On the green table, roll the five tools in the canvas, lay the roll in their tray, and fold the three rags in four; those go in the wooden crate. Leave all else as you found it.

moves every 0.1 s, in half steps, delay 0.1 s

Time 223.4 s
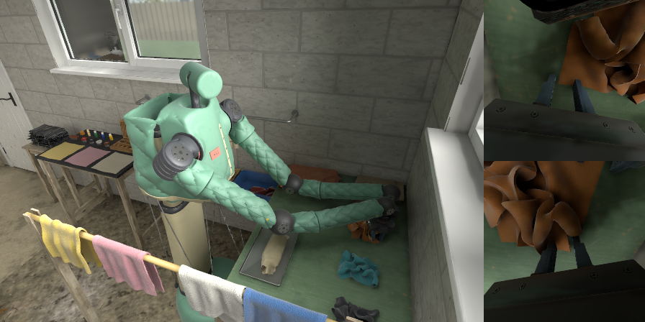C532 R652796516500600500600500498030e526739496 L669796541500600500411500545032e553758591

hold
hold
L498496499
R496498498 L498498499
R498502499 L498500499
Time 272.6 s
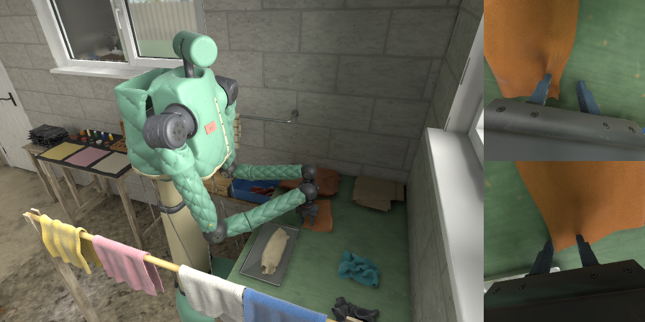C532 R570796546504600497592495461042e451757502 L580796592504600499408505539046e460759635

R498498499502500501500
L500492500500500500504
R496496500 L504476502
R493496501 L512466507501500503500
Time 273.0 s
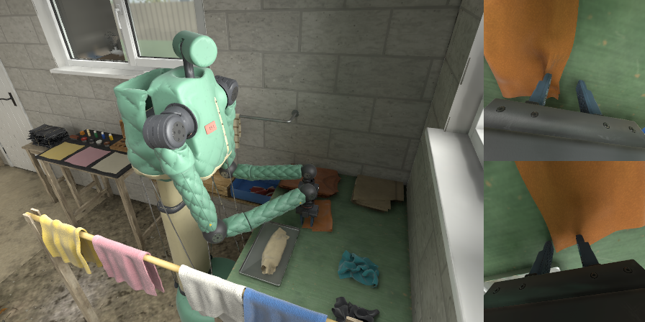C532 R570796546504600498592496461042e451757502 L581795592504600499408504539046e461759636

R493498501 L523474517
R494500499 L530488522501500503500
R496500498 L527496523
R496500498 L523496518501500503500e529500497
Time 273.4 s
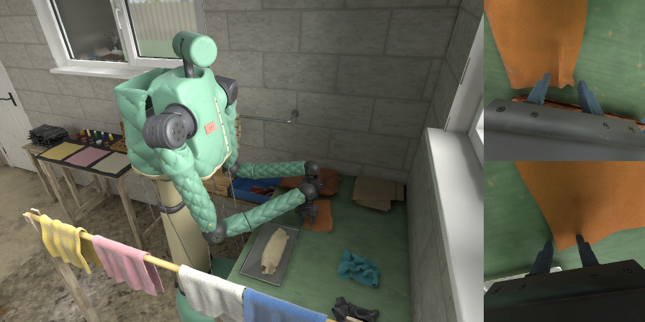C532 R570796546504600498592496461042e451757502 L585791595503600499408503539050e466758637

R496502498 L513500510
R496504498 L502506501
R496504498 L496510498
R498506499 L496514498502500501500
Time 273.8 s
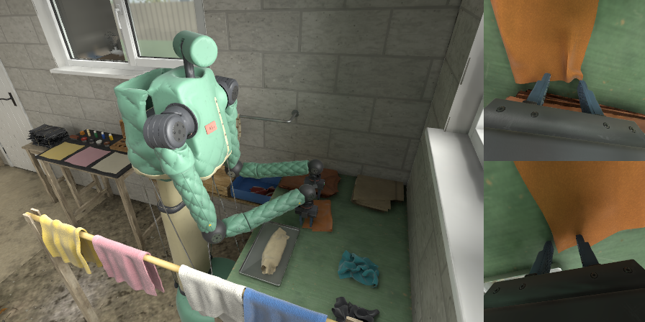C532 R569797546504600498592496461042e450757502 L588792597501600500408501539050e469758637

R498508499 L498520499
R498506499 L498520499
R498502499 L498512499
L498502499500500500500
